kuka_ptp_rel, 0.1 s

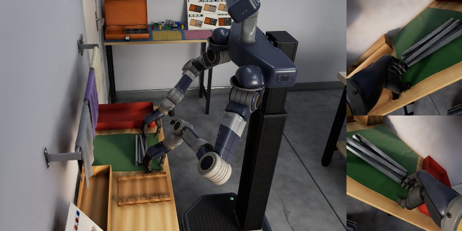R joints 64 50 -119 113 7 -67 72, 418 -139 16, 3 3 -100, 100 0 3, 34, tips 15 21 124, 21 70 126, 4 70 125, -12 71 122, -28 73 109. L joints 49 55 -118 111 8 -72 84, 418 98 16, 3 -3 -100, -100 1 -3, 34, tips 15 -22 125, 21 -71 126, 4 -71 125, -12 -71 122, -27 -73 109. Torso joints 595. Base. Camera 492 1303 1057, -11 -83 -54, -99 12 1

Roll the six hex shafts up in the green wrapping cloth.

R: GRIP(29.7)
R: SET_thumb({thumb_x 0.0, thumb_y 1.1, thumb_z 0.0})
L: GRIP(30.5)
